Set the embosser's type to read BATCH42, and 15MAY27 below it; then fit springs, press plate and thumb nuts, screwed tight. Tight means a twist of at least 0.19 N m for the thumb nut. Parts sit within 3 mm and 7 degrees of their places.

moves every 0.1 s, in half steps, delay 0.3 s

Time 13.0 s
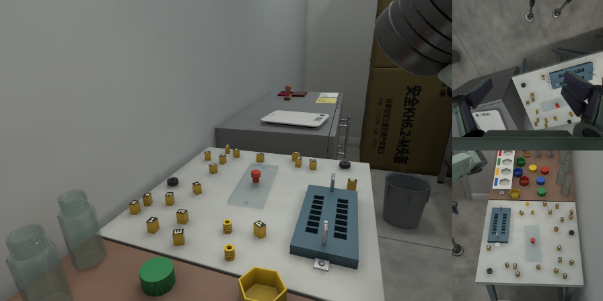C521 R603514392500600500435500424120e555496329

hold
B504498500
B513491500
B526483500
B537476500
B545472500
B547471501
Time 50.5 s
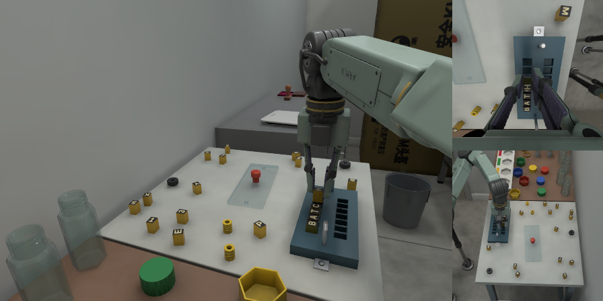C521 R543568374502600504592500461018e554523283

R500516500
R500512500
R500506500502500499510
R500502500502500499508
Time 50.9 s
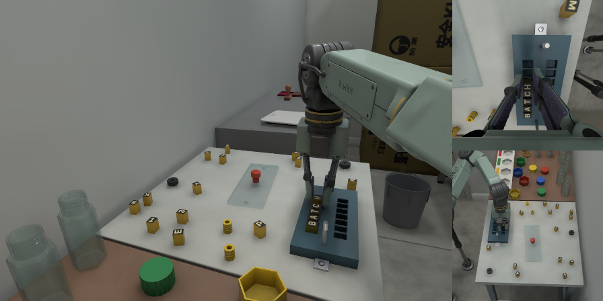C521 R542572374502600504592500461018e554525283

hold
hold
R500498500
R500486500
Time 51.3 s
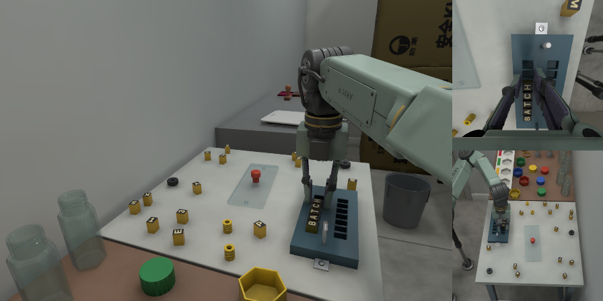C521 R542573374502600505592500461024e554527282

R500474500
R501458502
R500448506498498501506
R502448527498488501500
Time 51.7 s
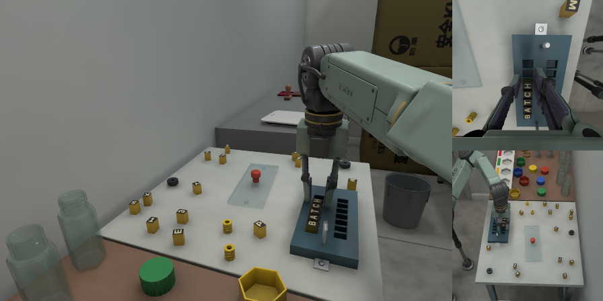C521 R542571374502600505592500461026e554526282

R504456554500476500500
R507470590498462501500e454446580
R509488615498452501500e429468610
R510498629498446501500e415494633
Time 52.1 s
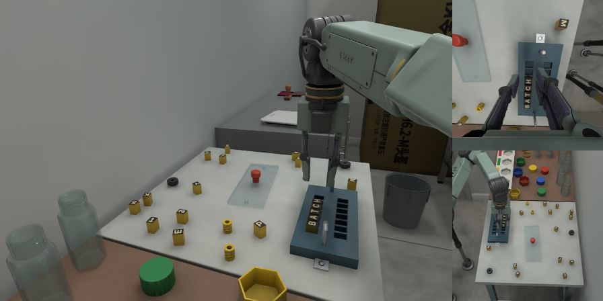C521 R543560378502600505594500467032e553520286

R511502631498444501500e422506640
R513512632497444499500e442502643
R512522629497446499500e457510637
R510530619498450501500e472510625
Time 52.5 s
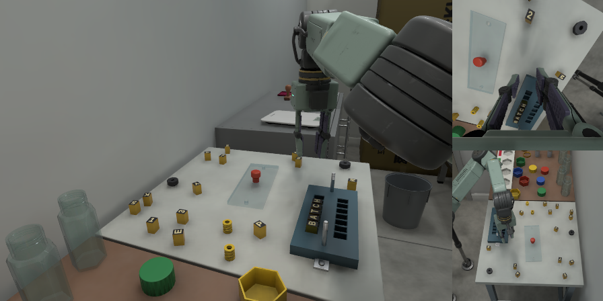C521 R545558403500600503600500503032e540512309

R510536606500454500500e481516609
R506538571501470502500e483532571
R501536536503484501500e486534536
R499530513
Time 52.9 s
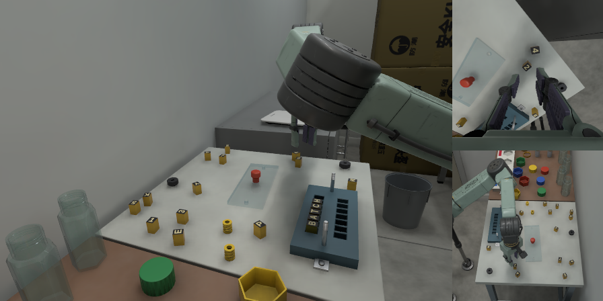C521 R548563430500600500591500541032e530513340

R499518503
R500510500500500500500
hold
hold
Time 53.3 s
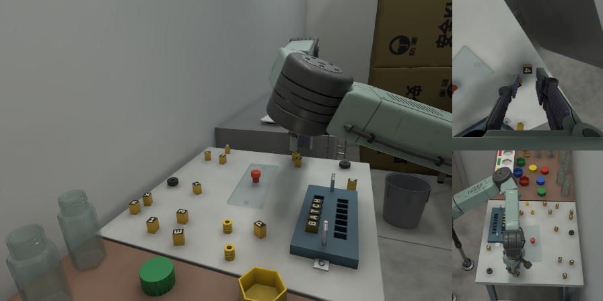C521 R549569438500600500586500551032e528518350

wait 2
R500504500
R501510497
R501516497
R500518500
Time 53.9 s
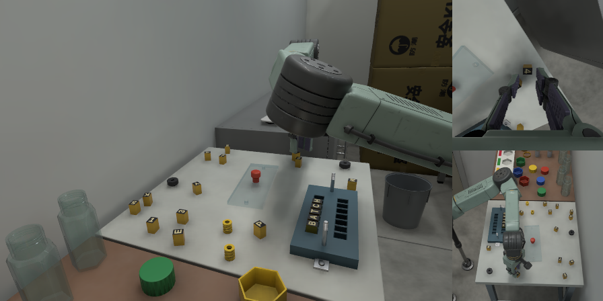C521 R549570438500600500586500551032e528519350

R500516500
R500512500500500500483
R500506500
hold
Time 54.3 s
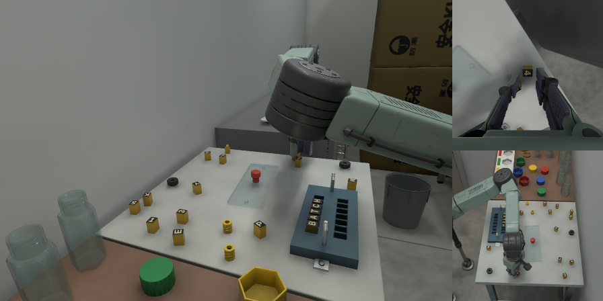C521 R549573437500600500586500551032e527520350

hold
hold
hold
R500498500500500500496
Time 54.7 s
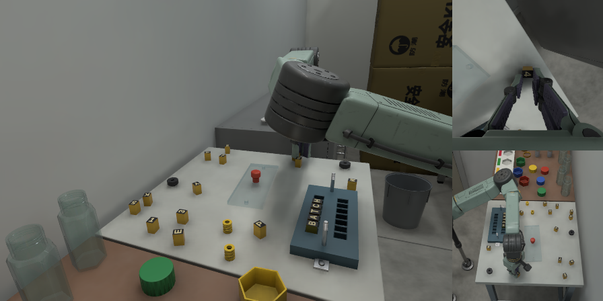C521 R549575437500600500586500551018e527521350

R500488500
R499474498500498500500
R500456494500492500500
R500446483500482500500
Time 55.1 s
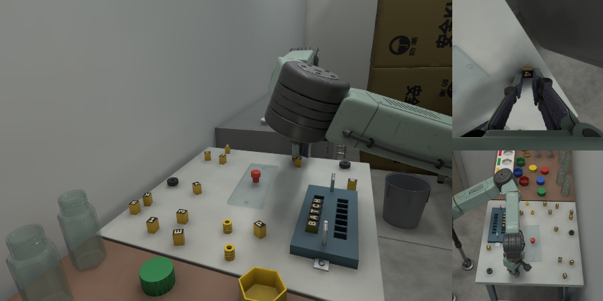C521 R549574437500600500586500551018e527521350

R498444456500456500500
R494450431500428500500e514476432
R493466412500408500500e513492413
R494486403499398498500e525484400
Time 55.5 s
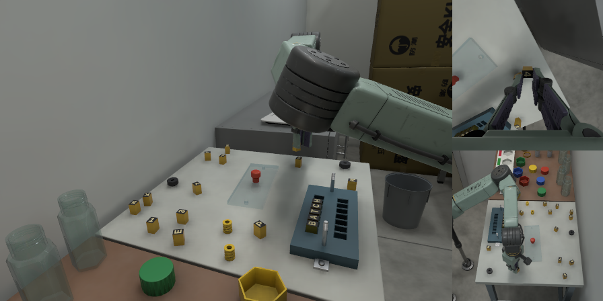C521 R549565435500600501580500561018e529516348

R495496399499392498500e526498397
R495498401499392498500e531502400
R493502400497392499500e544494399
R492502398497392499500e548504399
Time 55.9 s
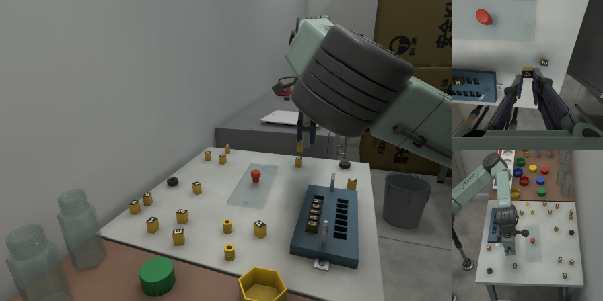C521 R547558415499600501521499598018e533512329

R493506402499396498500e558504402
R494510408499400498500e569494408
R496516424499418498500e558502428
R498522445498442501500e539510450
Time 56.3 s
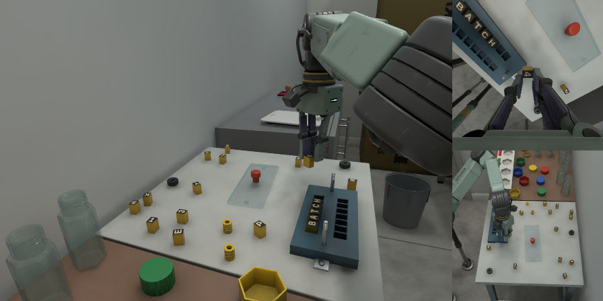C521 R546559393500600501444499583018e541512306

R497524471498468501500e519508473
R498522490e507504491
R500518500
R500512500500500500500
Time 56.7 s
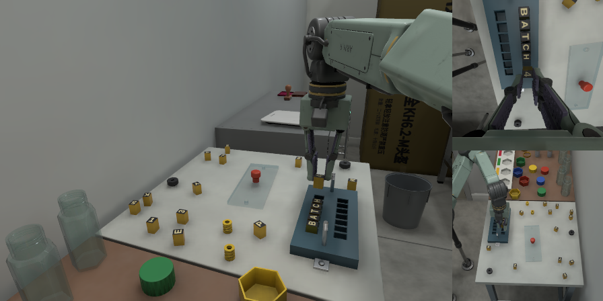C521 R545563378500600500409499541018e553513290

R500506500
hold
hold
hold
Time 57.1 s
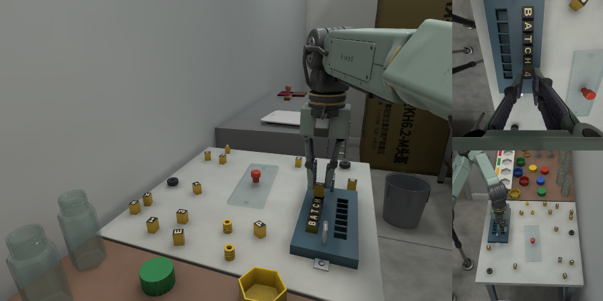C521 R544566378500600500408500539018e554514288

hold
R501510502
R501520502499502498500
R501522502
R500520500
R500518500
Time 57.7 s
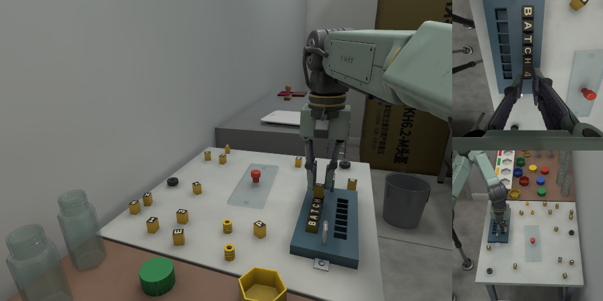C521 R545567378500600500408500539018e554514288

R500514500
R500510500
R500506500500500500510
R500504500500500500508
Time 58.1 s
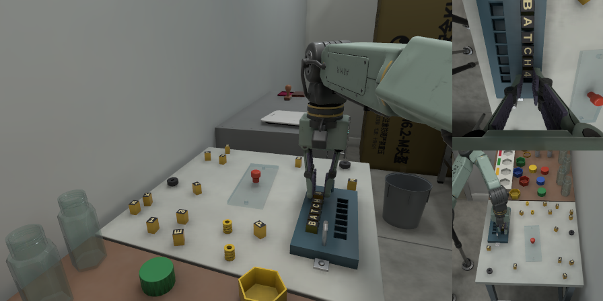C521 R545572378500600500408500540018e553516288

hold
hold
hold
hold
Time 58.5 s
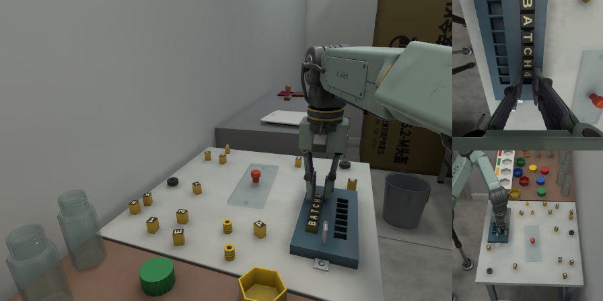C521 R545573378500600500408500540018e552516288

R500496500
R500482500
R501466502500502500500
R501448508500508500500
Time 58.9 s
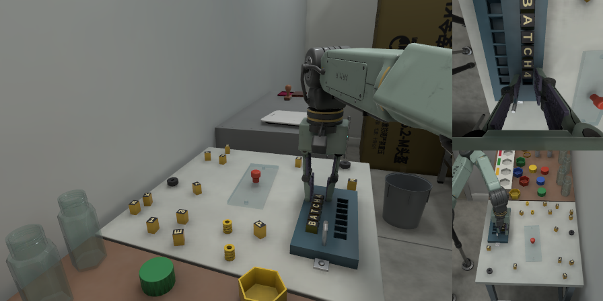C521 R545573378501600500408500540026e552516288

R502432521500520500506e487482522
R503428551500546500500e459486555
R505436578500572500500e437490585
R509456600500592500500e425500609
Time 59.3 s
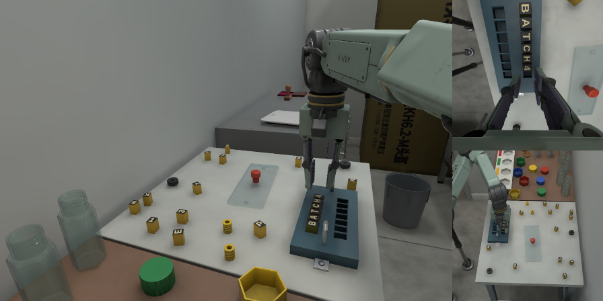C521 R545564380500600500410500545026e553514289

R510476612500604500500e424512624
R509500617500608500500e429526631
R509518617501608502500e439538629
R510540606503602501500
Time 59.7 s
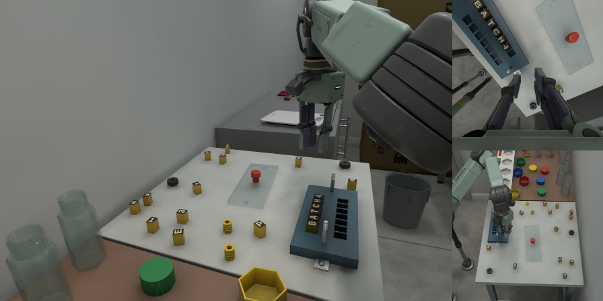C521 R546552395500600500441500581026e541512307

R507554590502586499500
R505560561502556499500e488516552
R502562533503530501500e498502518
R500548511503512501500
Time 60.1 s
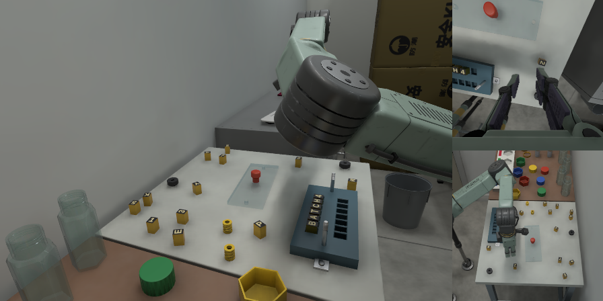C521 R549557421501600500525500597032e528519335

R501534502
R499518498
hold
R500500500
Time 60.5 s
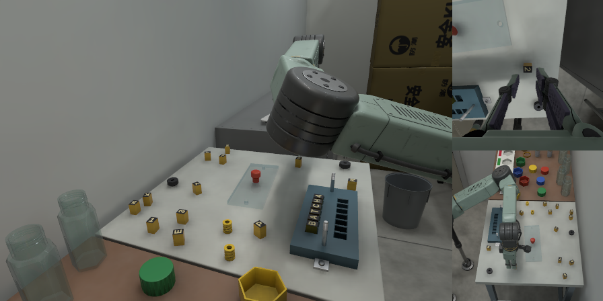C521 R549569428501600500545500589032e527523342

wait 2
R500510500
R500522500499500503500
R500524500
R501518502500500500483
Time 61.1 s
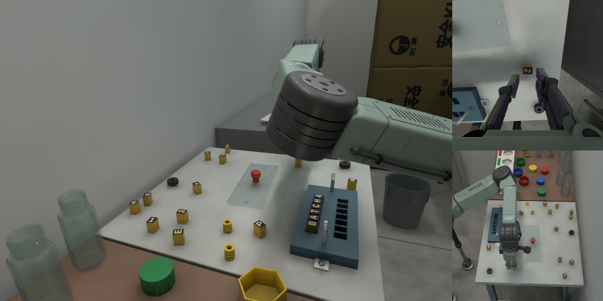C521 R549570428501600500545499589032e526524341

hold
R500502500
hold
hold
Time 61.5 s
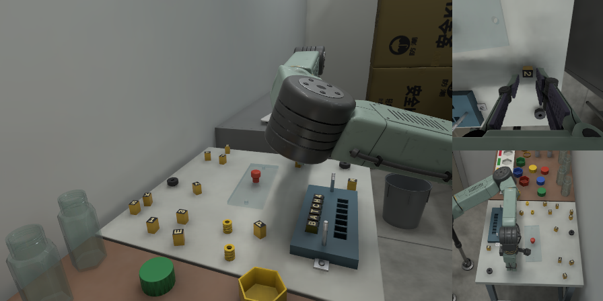C521 R549574428500600500545500589031e526525342

hold
R499498498500498500496
R499486492500492500500
R499470481500480500500
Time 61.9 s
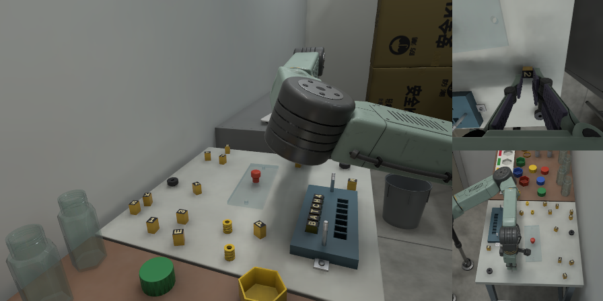C521 R549575428500600500545500589018e526525342

R498448456500454500500
R497434428500428500500
R495428405500406500500
R494434397499396498500e559444393
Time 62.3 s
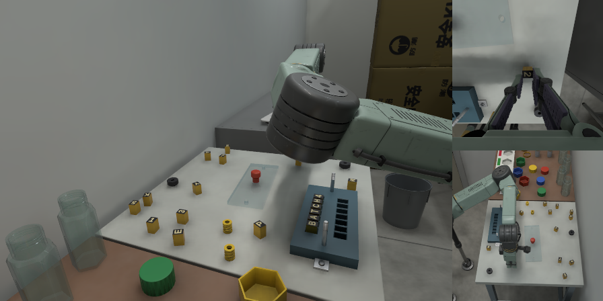C521 R549571426500600500538500593018e527523339

R495452394499390498500e555472394
R495474394497390499500e554492397
R494494403497402499500e558496406
R496506413497412499500e555504416
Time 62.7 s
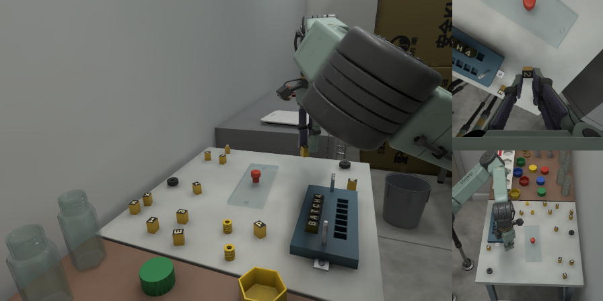C521 R548557408499600501474499596018e536511319

R497522443499440498500e536510445
R498534473499470498500e519508471
R498540490498488501500e504510488
R499542496
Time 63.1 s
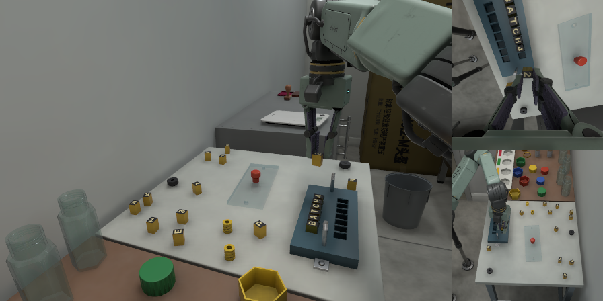C521 R547554386499600500415499552018e548511297

R500534500
R500524500
R500512500
hold
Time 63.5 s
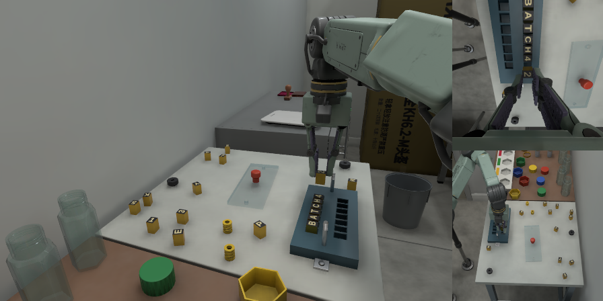C521 R546563383500600500408500539018e550513293

hold
hold
hold
R500510500
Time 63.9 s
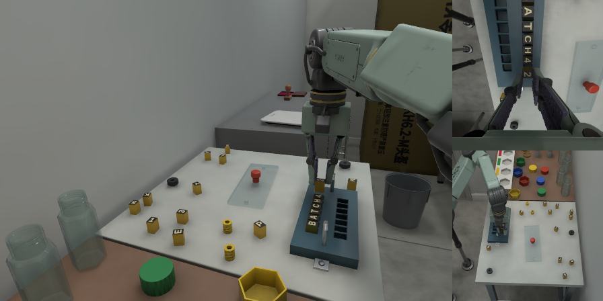C521 R546566383499600500408500540018e549515293

R501520502502502499500
R501522502
R500520500
R500518500
R500514500
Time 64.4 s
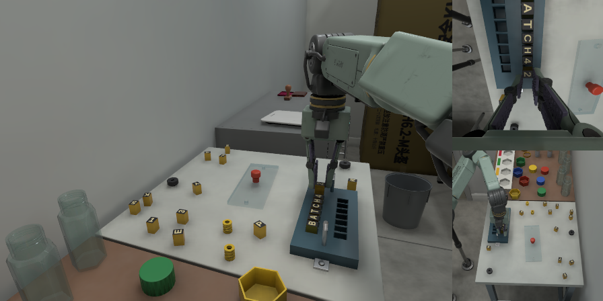C521 R547569383500600500409500540018e549516293

R500510500
R500506500500500500510
R500502500500500500508
hold
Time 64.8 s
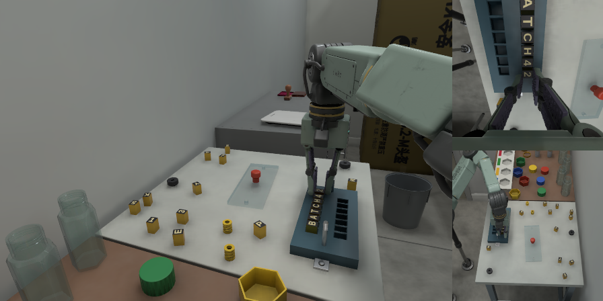C521 R546572383500600501409500540018e548517292

hold
R500498500
R500488500
R500478500500502500500
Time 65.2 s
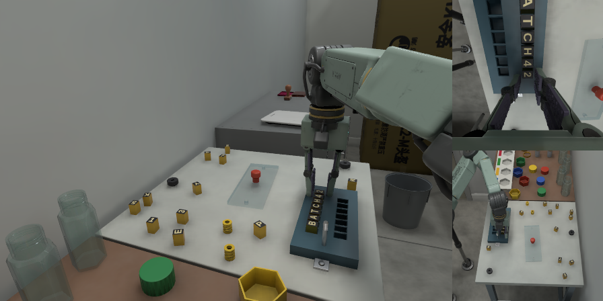C521 R546573383500600501409500540026e548517292

R495466498500508500500
R488458496500520500506
R469464493500546500500e484526504
R453476489498574501500e471550507
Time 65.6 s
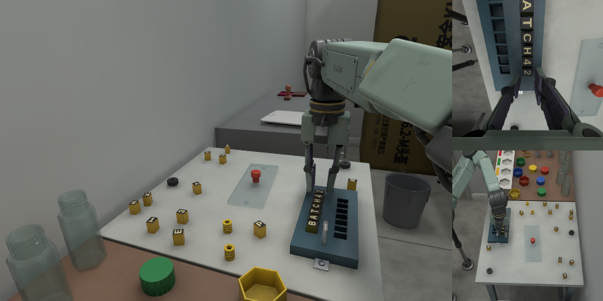C521 R546570383500600501409500542026e549517292

R440490485498596501500
R436498484500606500500
R433500483500610500500
R431500482498612501500
